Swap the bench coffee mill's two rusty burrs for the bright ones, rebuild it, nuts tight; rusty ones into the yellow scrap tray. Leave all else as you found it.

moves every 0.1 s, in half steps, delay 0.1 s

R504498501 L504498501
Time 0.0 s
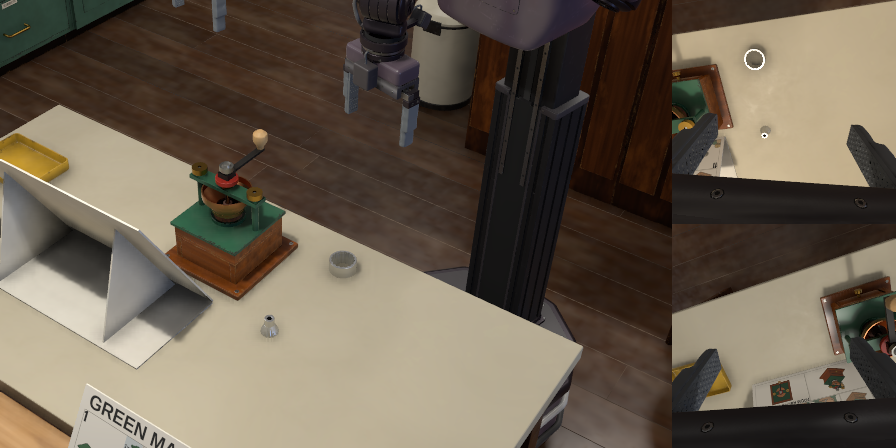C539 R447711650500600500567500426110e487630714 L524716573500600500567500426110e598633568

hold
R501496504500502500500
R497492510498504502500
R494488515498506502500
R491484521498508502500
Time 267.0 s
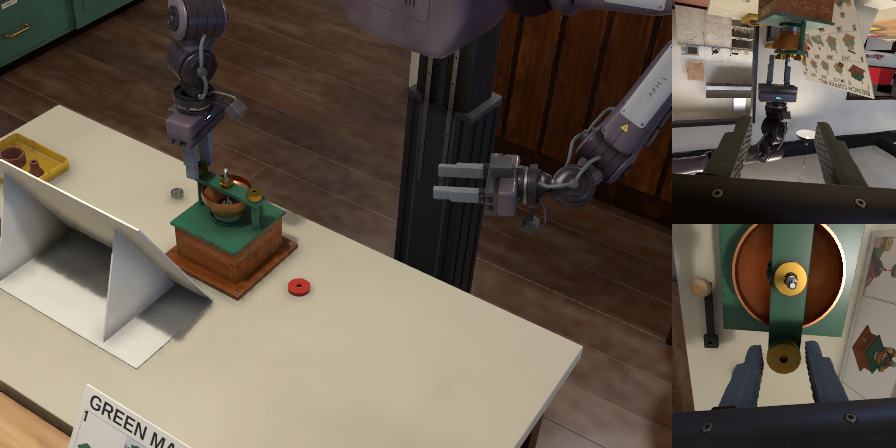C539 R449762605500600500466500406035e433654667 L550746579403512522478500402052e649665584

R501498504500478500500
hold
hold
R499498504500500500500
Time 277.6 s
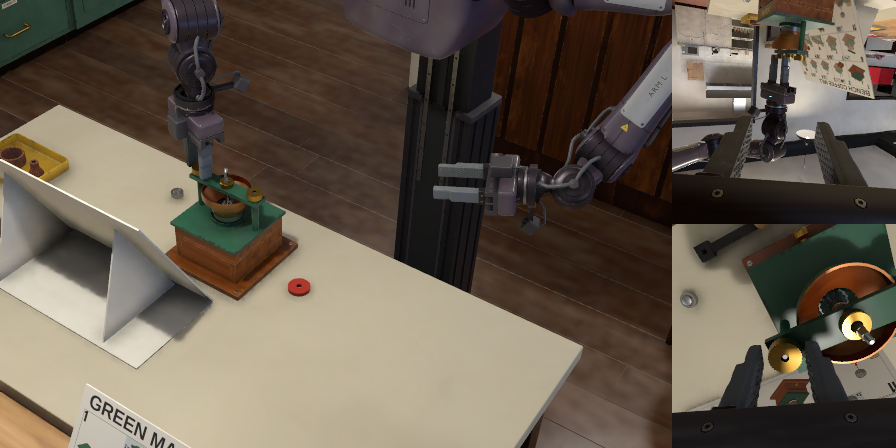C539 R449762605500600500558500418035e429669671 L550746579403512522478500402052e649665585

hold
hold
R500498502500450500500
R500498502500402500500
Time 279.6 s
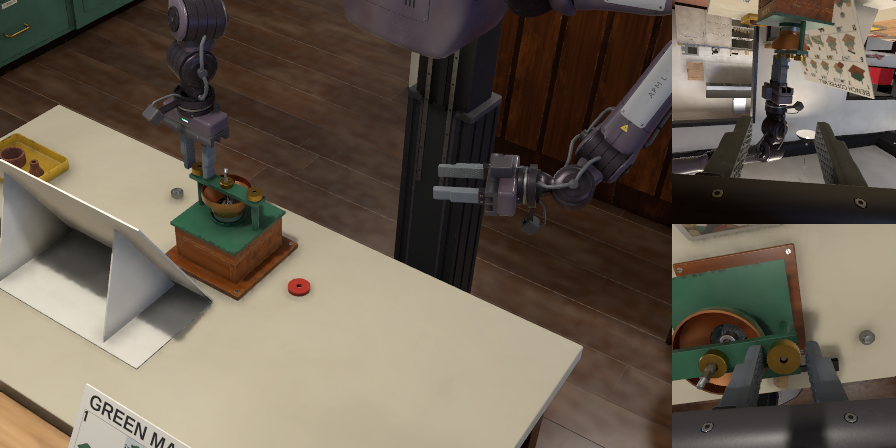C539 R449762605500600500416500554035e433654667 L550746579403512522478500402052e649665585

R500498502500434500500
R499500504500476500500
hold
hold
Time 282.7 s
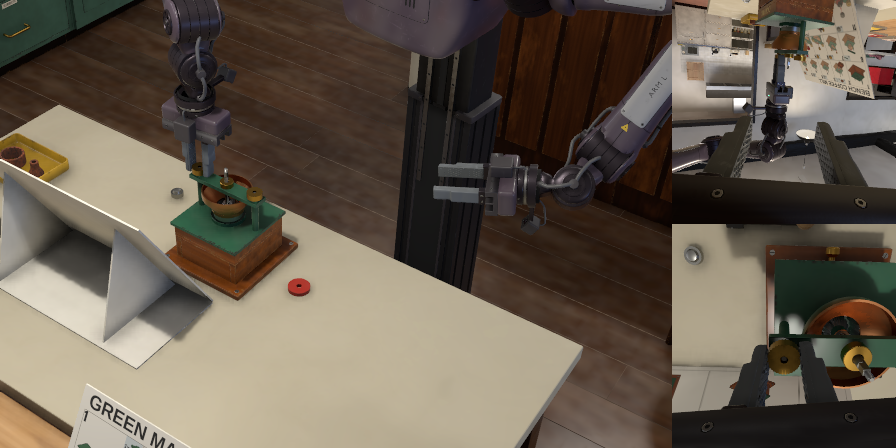C539 R449762605500600500588500452025e429667671 L550746579403512522478500402052e649665585

R500498502500504500519
hold
hold
R500498502498502500500
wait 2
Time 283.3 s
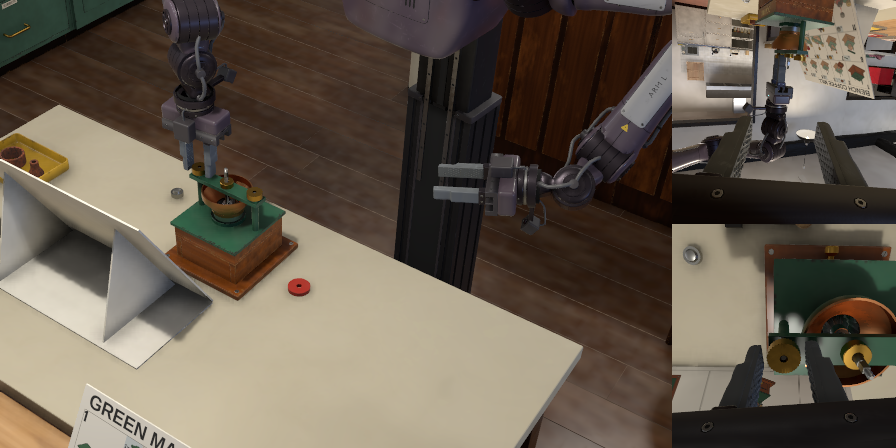C539 R449762605500600500587500452042e429667671 L550746579403512522478500402052e649665585

R499500504
hold
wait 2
R502466500500496500500e505470497
R509434495500488500512e511442494
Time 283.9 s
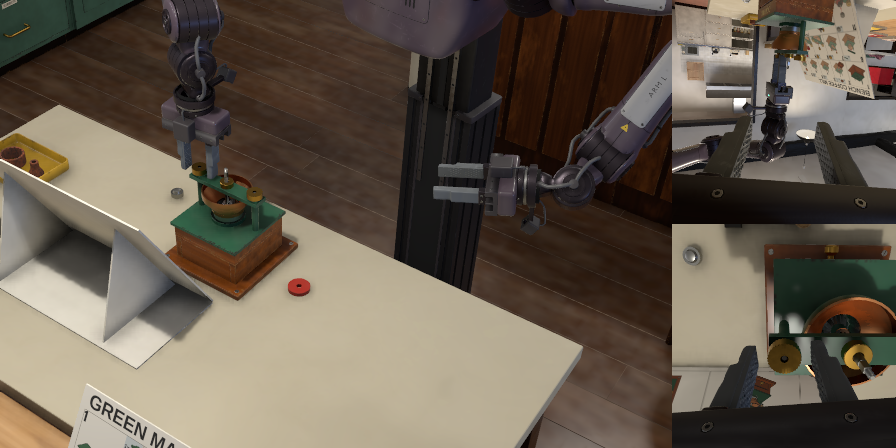C539 R449762605500600500587500451044e429667671 L550746579403512522478500402052e649665585

R531434482500458500500e524430473
R555456468500424500500e534446450
R567488456500402500500e538472435
R572520450500392500500e542498423
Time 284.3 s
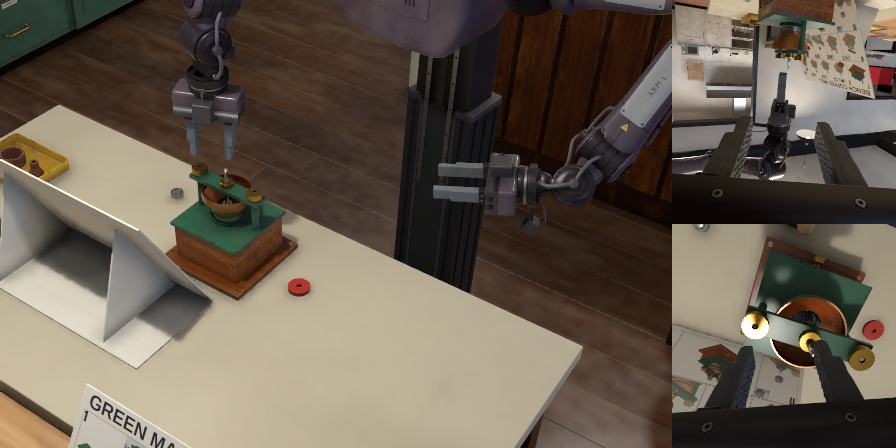C539 R458750599500600499600500491056e433654666 L550746579403512522478500402052e649665585

R572542450500390500500e544514420
R574556451500390500500
R574570452500392500500
R574576452498394500500
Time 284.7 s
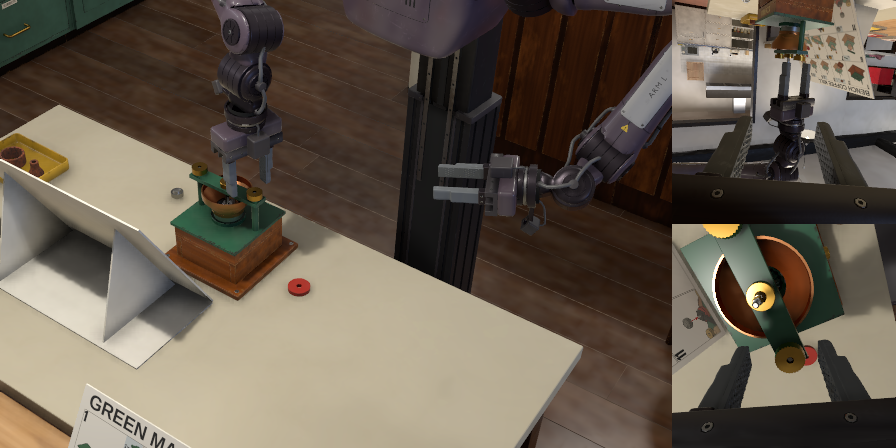C539 R474760587500600501574499568056e443655649 L549746579403512522478500402052e649665584

R567584456498400500500e574534426
R561592461498410500500e577544433
R552598465498422500500e562580449
R543600472498436500500e546604466
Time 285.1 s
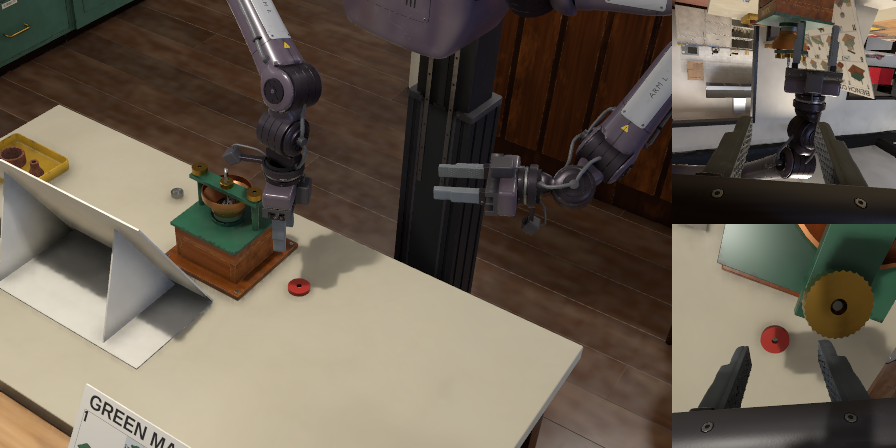C539 R488780577500600501510499599056e459663633 L550746579403512522478500402052e649665585

R527590484498458500500e533600483
R511570494496480501500e521578493
R502538500498494502500e512544500
hold
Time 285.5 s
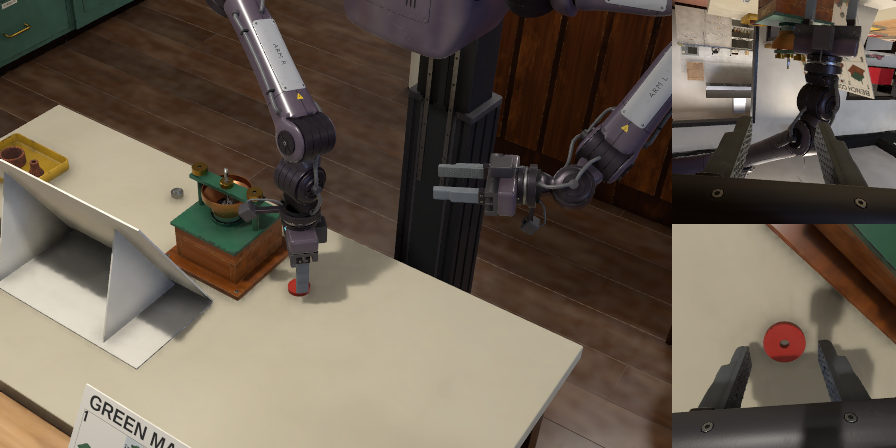C539 R494797574500600500483500599056e466683628 L550746579403512522478500402052e649665585

R500498502498500500500
hold
hold
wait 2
R499510504e504520501
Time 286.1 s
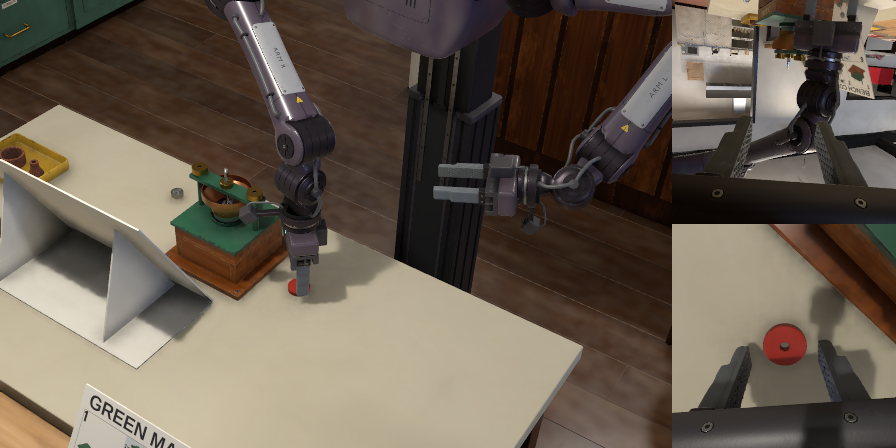C539 R494798573500600500482500598056e466685629 L550746579403512522478500402052e649665585

R499522504e506536503
R499522504
R497514504
R500506502500500500500
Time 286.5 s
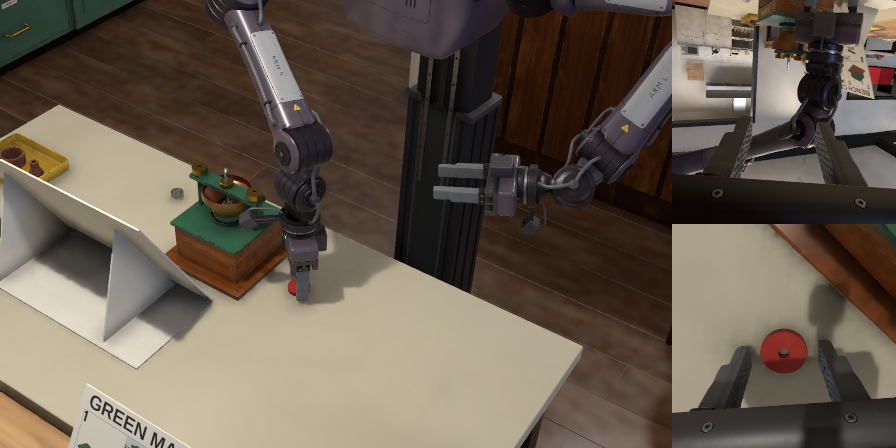C539 R494802574500600500483500598056e467690629 L550746579403512522478500402052e649665585

hold
hold
R499498504500500500474
hold
hold
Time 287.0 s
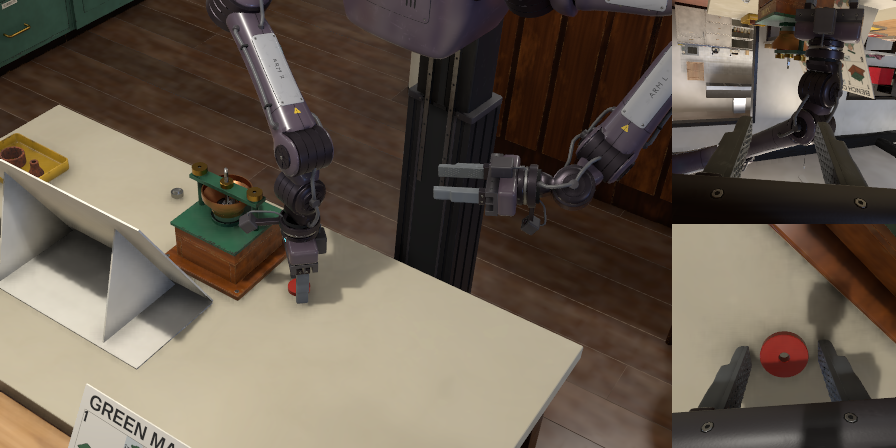C539 R494802574500600500483500598056e467690629 L550746579403512522478500402052e649665585

hold
hold
hold
hold
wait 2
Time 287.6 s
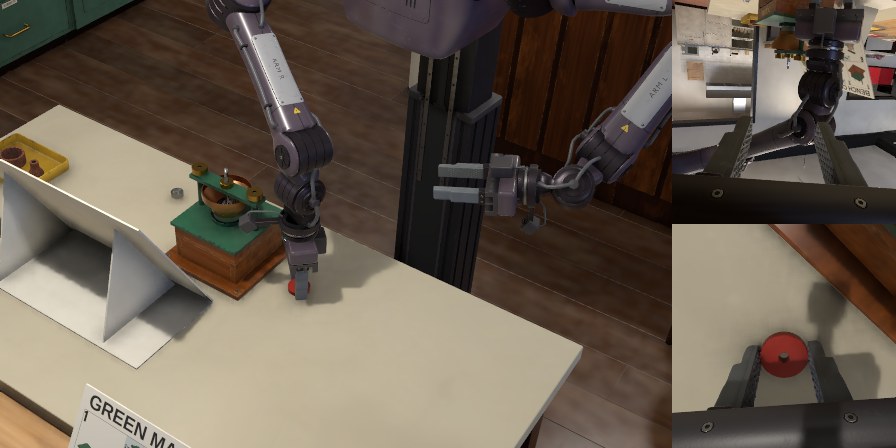C539 R494802574500600500483500598039e467690629 L550746579403512522478500402052e649665585

hold
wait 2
R500464502
R500426502
R497396504
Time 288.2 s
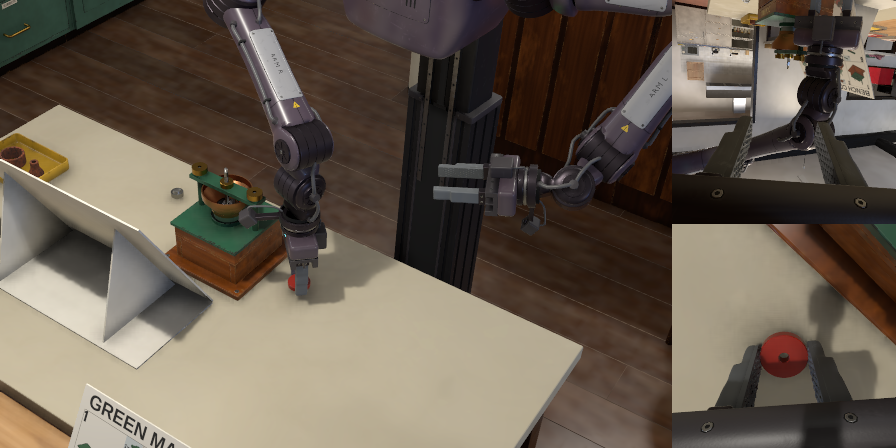C539 R493797573500600500483500598039e466688629 L550746579403512522478500402052e649665585

R497384508
R486380514e467424517
R472382524
R458388534
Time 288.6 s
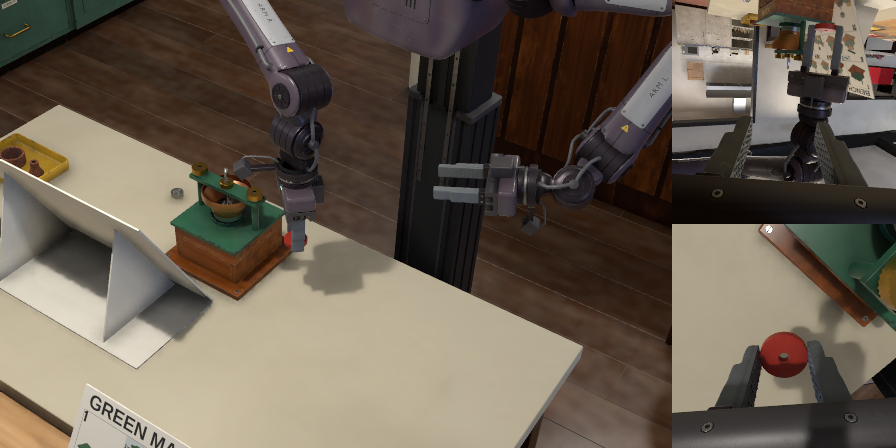C539 R491773575500600499482501598039e458673633 L550746579403512522478500402052e649665585

R447396541
R437404545e459426555
R430410550e464420563
R425420557e461436573
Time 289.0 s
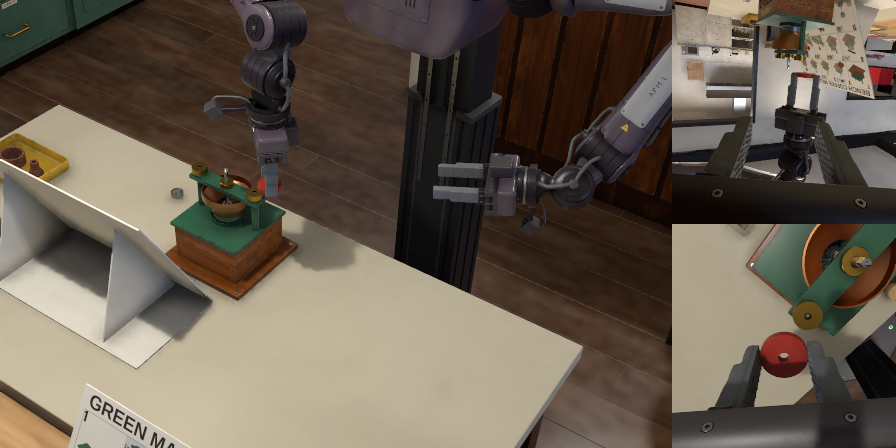C539 R479750584500600499483501598039e447658644 L549746579403512522478500402052e649665585

R422434559e469442574
R432464550e479458560
R450496537
R473514520
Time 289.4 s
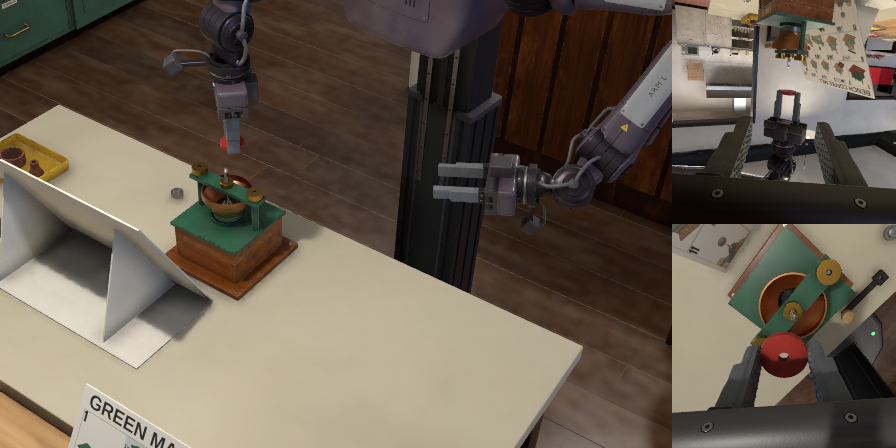C539 R464740595500600500483500598039e440645660 L550746579403512522478500402052e649665585

R493518507
R502512502
hold
R499498504
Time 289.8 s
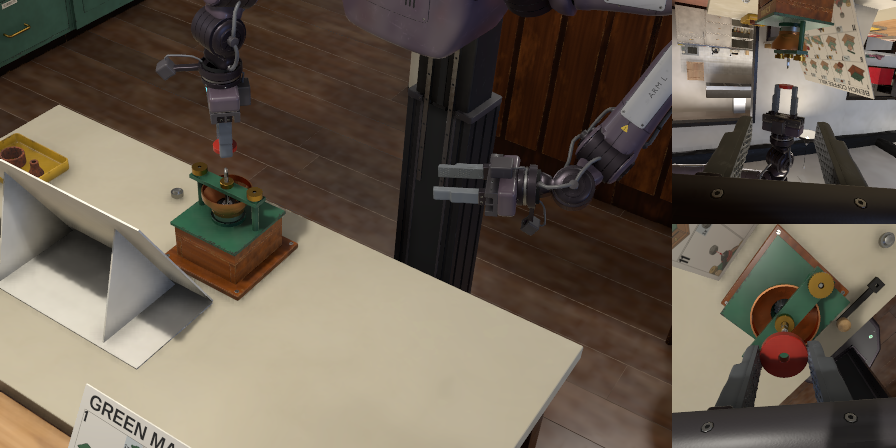C539 R462743596500600500483500598039e438647662 L550746579403512522478500402052e649665585

hold
hold
hold
R499516504
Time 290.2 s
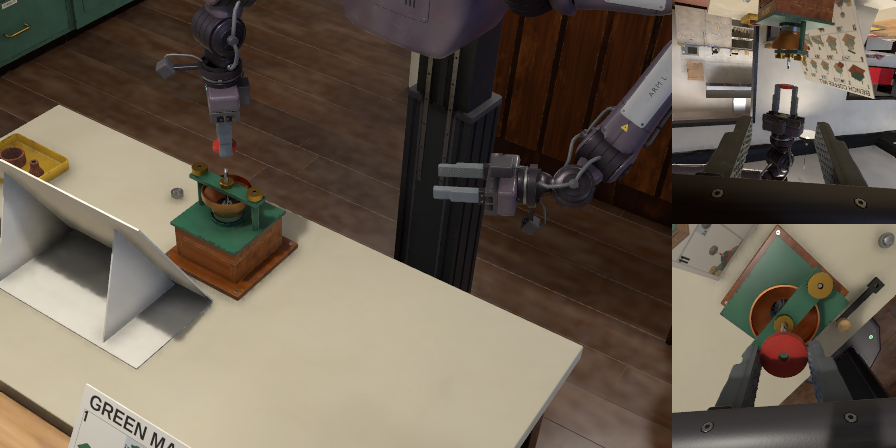C539 R462743596500600500483500598039e438647662 L550746579403512522478500402052e649665585

R501534504
R499538504
R499532504
R499522504
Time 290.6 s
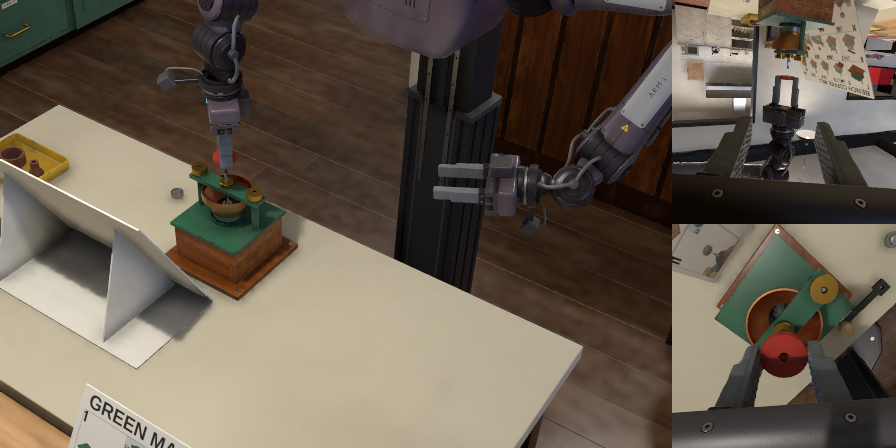C539 R461750596500600500483500598039e438650660 L550746579403512522478500402052e649665585

R501514504
hold
hold
hold
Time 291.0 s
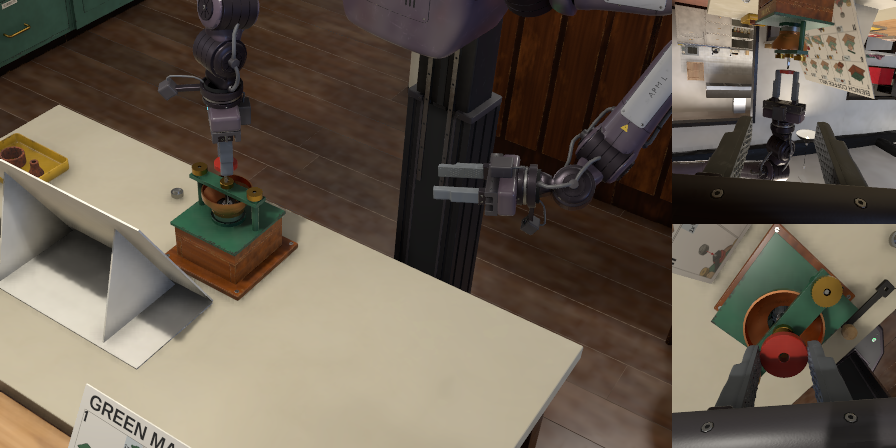C539 R462752596500600500483500598039e437652660 L550746579403512522478500402052e649665585

R500500502
hold
R499502504
R499506504
R499508504
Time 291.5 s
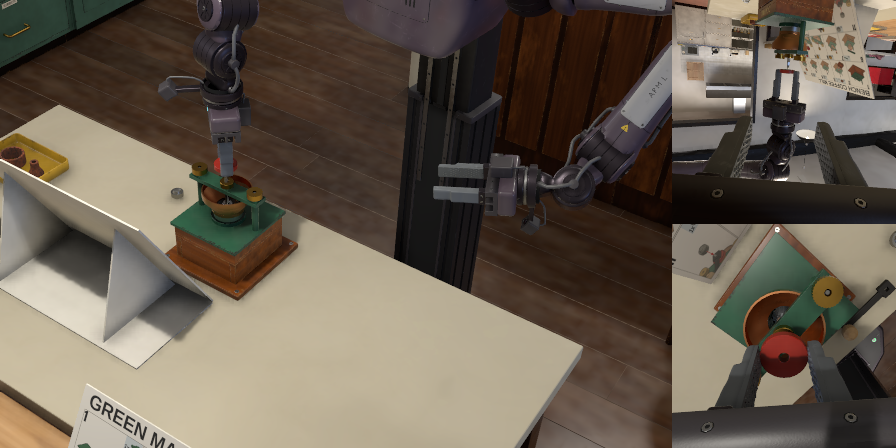C539 R462753596500600500483500598039e437652659 L550746579403512522478500402052e649665585

R500508502
R500508502
R500510502
R499510504
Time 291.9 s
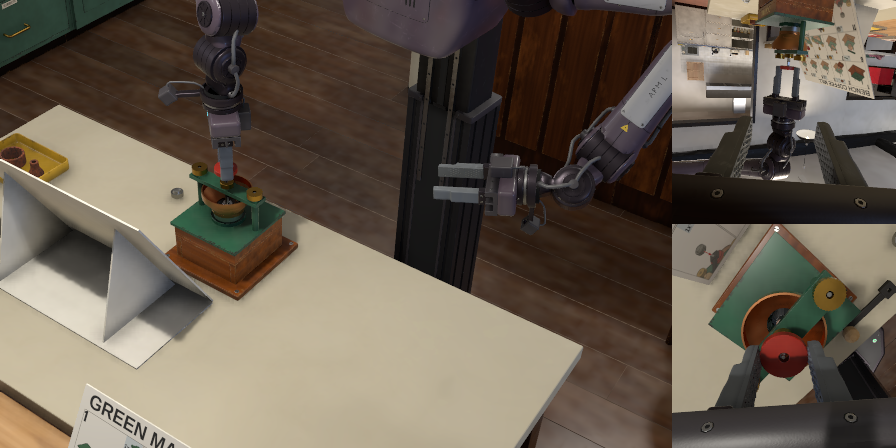C539 R462755596500600500483500598039e437653659 L550746579403512522478500402052e649665585

R499510504
R502508502500494500500
R502506502500482500500
R499504504500472500500e507490493
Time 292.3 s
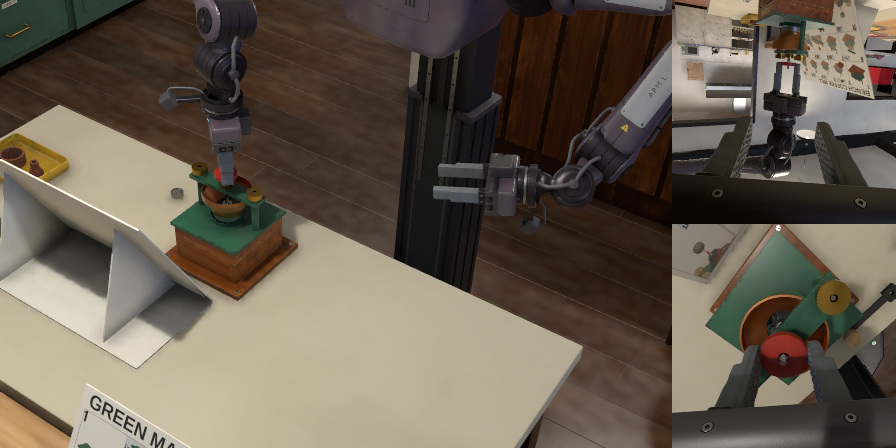C539 R462758596500600500479500598039e437655658 L550746579403512522478500402052e649665585

R499502504498470500500
R500502502498470500500
R500502502500470500500
R500504502500476500500
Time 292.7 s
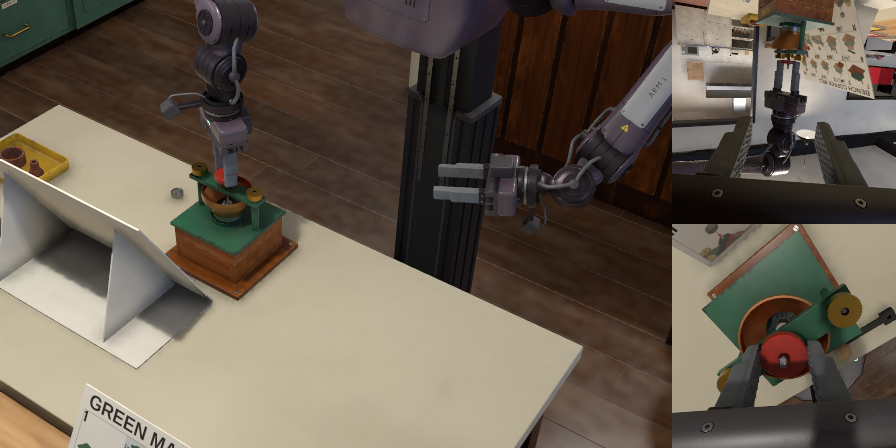C539 R462759596500600500457500590039e438653658 L550746579403512522478500402052e649665585

R499508504
R499506504
hold
hold
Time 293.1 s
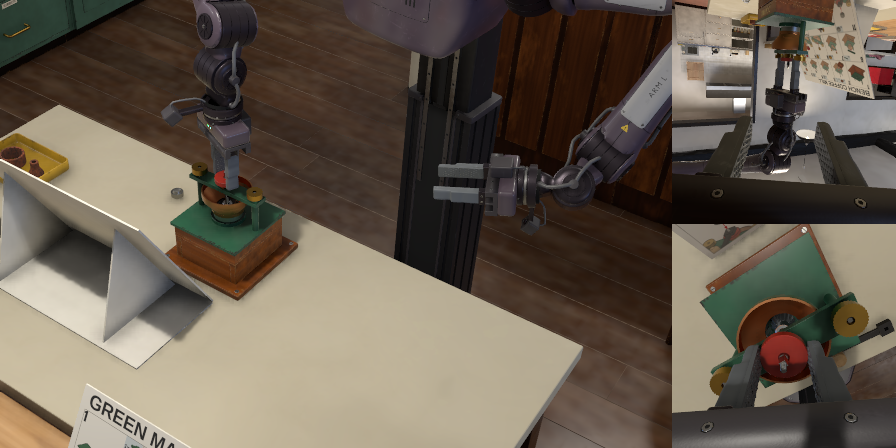C539 R461760596500600500450500587039e438653657 L550746579403512522478500402052e649665585

hold
R502500502500498500517
hold
hold
hold
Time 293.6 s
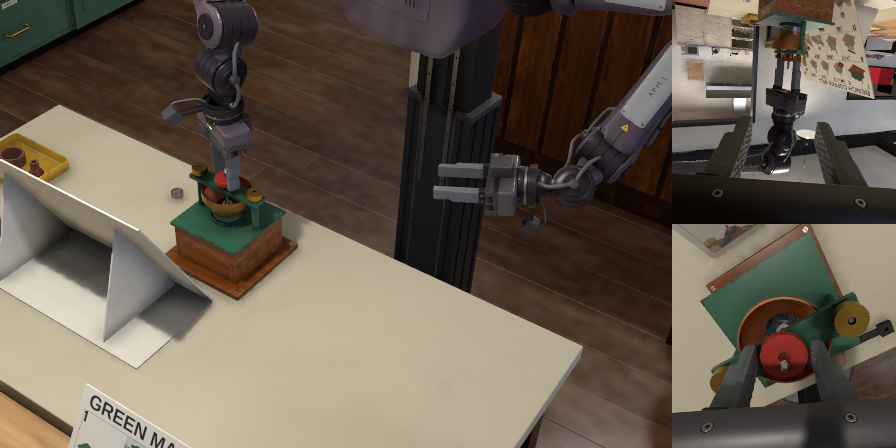C539 R462760596500600500450500586051e438653657 L550746579403512522478500402052e649665585

hold
hold
R499498504
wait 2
R499466506500504500500
R498438514500508500486
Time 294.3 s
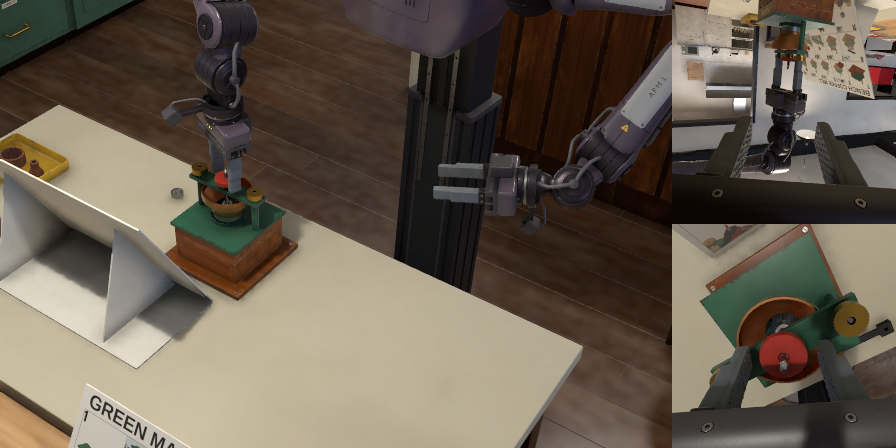C539 R462760596500600500450500587056e438653657 L550746579403512522478500402052e649665585

R492446539500526500500
R485478571500548500500e472492563
R481520588500562500500e466514568
R480556594500568500500e464538563
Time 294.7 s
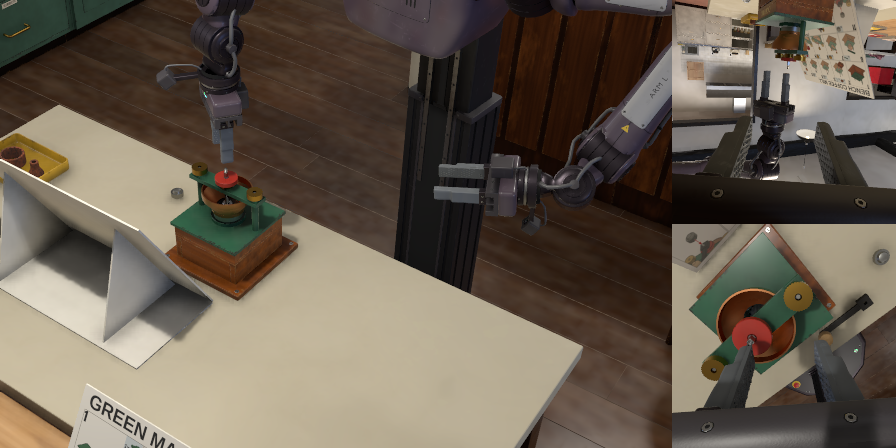C539 R459751606500600499474500597043e435649667 L550746579403512522478500402052e649665585

R481578588500566500500e467550556
R484586582500560500500e472556554
R486590577500556500500e476576553
R487594573500552500500e479586560
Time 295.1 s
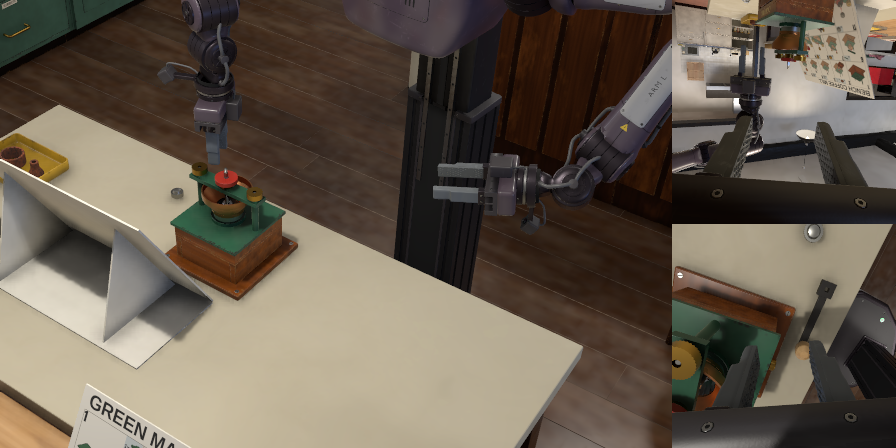C539 R455769625500600500523500597042e428659680 L550746579403512522478500402052e649665585

R486598567500546500500e486584553
R487600557500540500500e494568538
R490586539500528500500e501556518
R495566521500516500500e502548512
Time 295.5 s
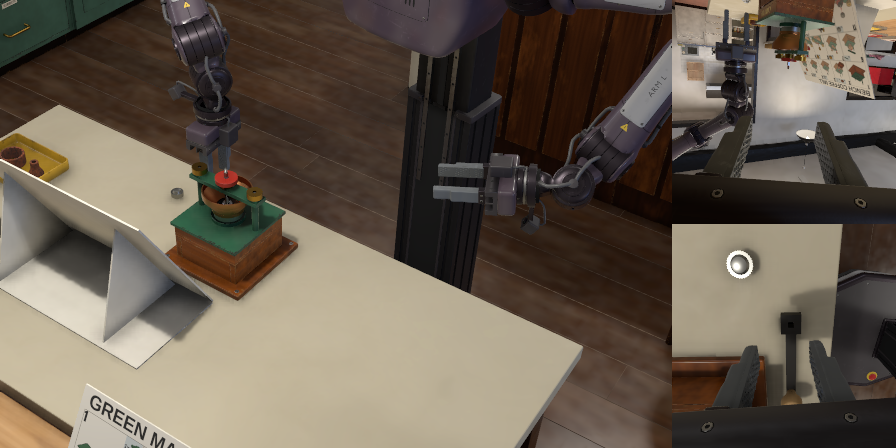C539 R452790638500600500553500585042e425676691 L549746579403512522478500402052e649665585

R499536510e503532507
R501510506
hold
hold
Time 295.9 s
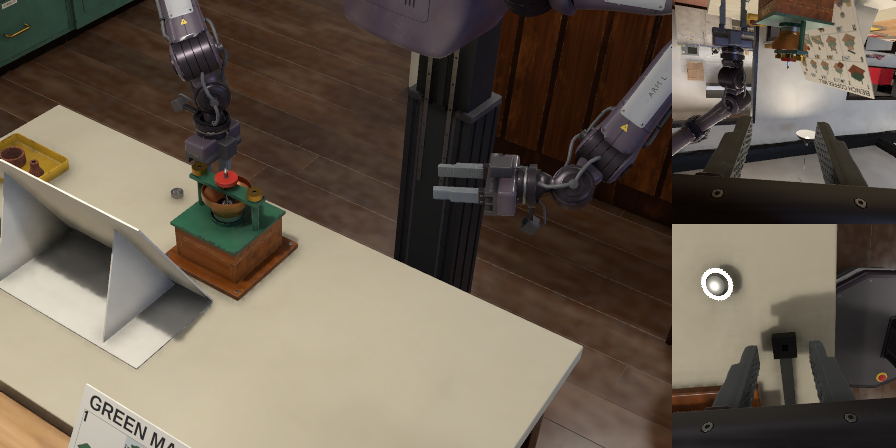C539 R452797640500600500557500582042e425683693 L550746579403512522478500402052e649665585

hold
hold
R500500500
hold
hold
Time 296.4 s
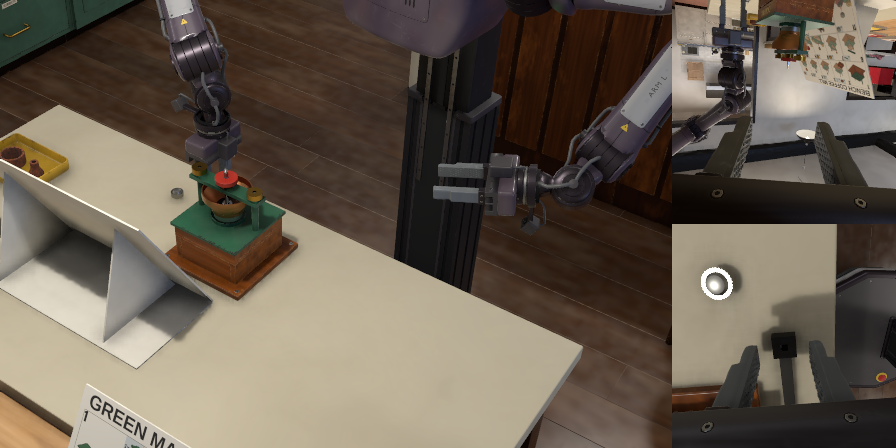C539 R452797640500600500557500582042e425683693 L550746579403512522478500402052e649665585

hold
R502512502500500502500
R502526502502500502500
R500524500502500502500
R500516500
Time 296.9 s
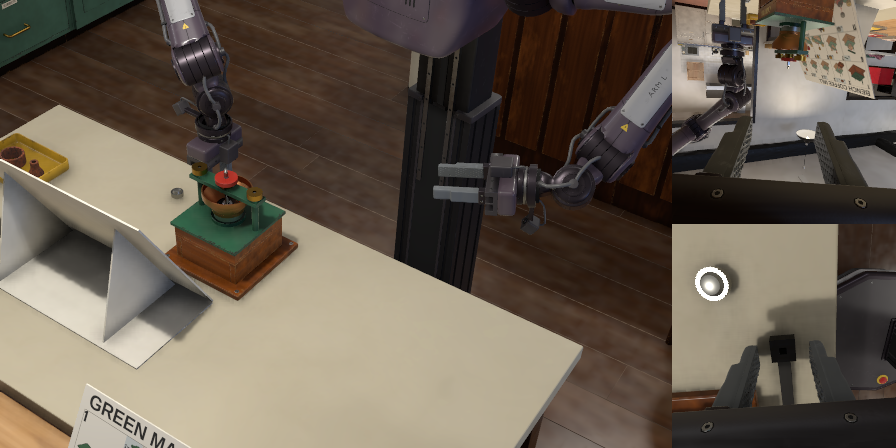C539 R452800640499600501557500582042e425685692 L550746579403512522478500402052e649665585

R502508502500500502500
hold
hold
R500498502500500500471
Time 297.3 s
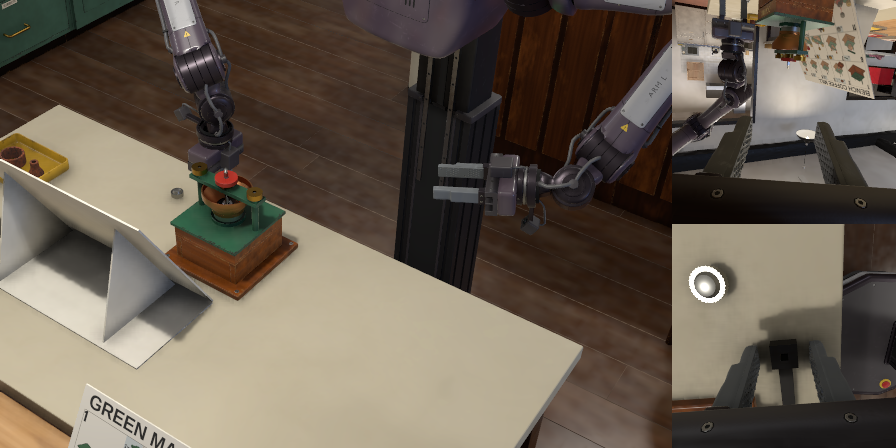C539 R452802640498600501557500582042e426686690 L550746579403512522478500402052e649665585

hold
hold
hold
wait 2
R500500502
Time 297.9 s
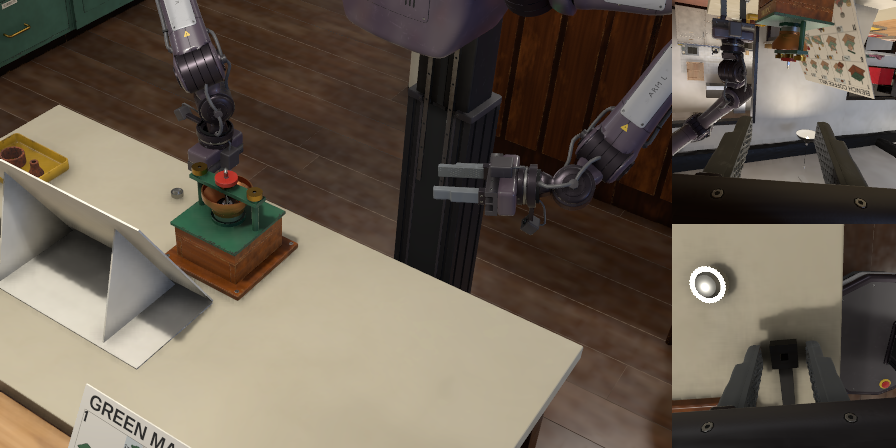C539 R452802639498600501557500582029e426686690 L550746579403512522478500402052e649665585

hold
hold
hold
R500470498500498500500 L475500516
R501438492500490500500 L447502530
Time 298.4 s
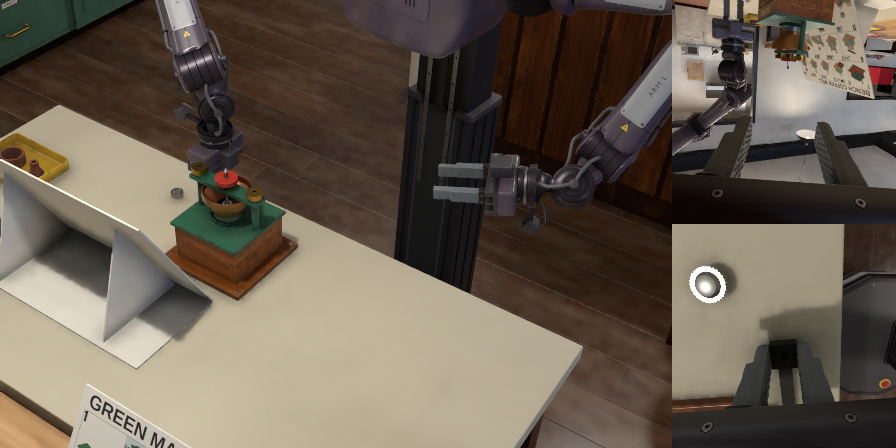C539 R452802640498600501557500582022e426686690 L549746579403512522478500402052e649665585

R506414475500474500500 L427504542
R510404459500456500500e497450477 L418504548
R514402446500442498500e500444460 L414504550
R515408440500436498500e505444456 L414504550
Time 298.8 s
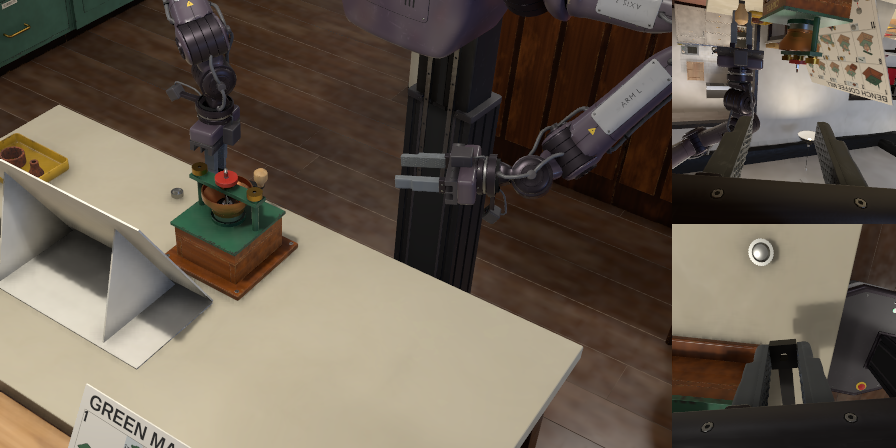C539 R454783633498600500535500594022e425678689 L532747589403512522478500402052e645672577

R516412434500432498500 L414504550
R516414432500428498500 L413504552
R517416428500424500500 L413504552
R518420424500420500500 L414504550
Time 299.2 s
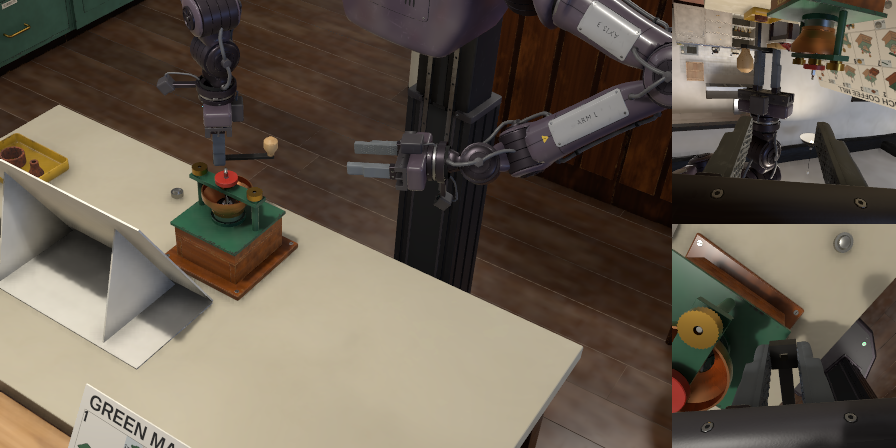C539 R457763617499600500482500598022e427666679 L513748599403512522478500403052e633685565

R520426422500418498500e532450436 L414504550
R520436422500420498500e536452439 L416504548
R515464440500436498500 L431504540
R510494461500458500500 L449504533
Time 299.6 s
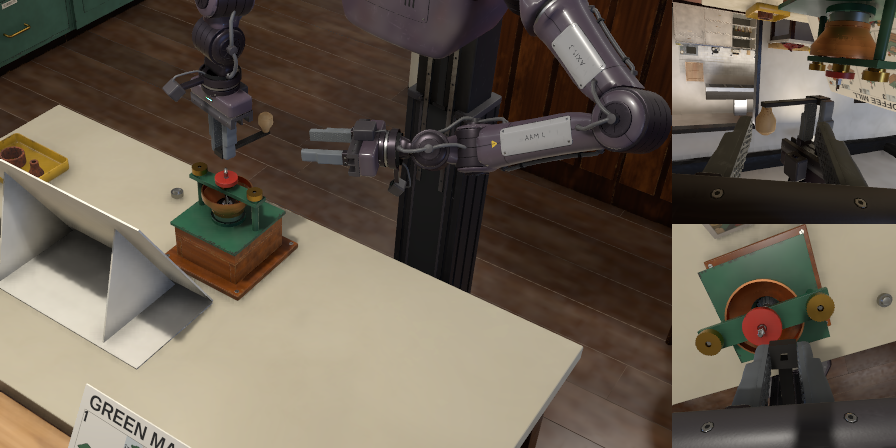C539 R461749600500600500429500571022e433655666 L494749609403512522478500403052e616700558

R505512482498478500500 L471502520
R500516498
R499510504
hold
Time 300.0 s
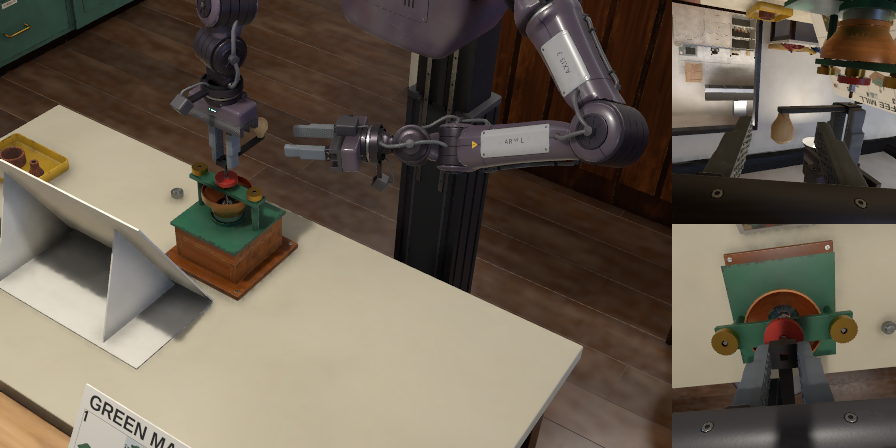C539 R462751596500600500420500560022e436655661 L488750612403512522478500402052e608706557

L502498502
hold
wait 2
R501500504500498500500
R501504504
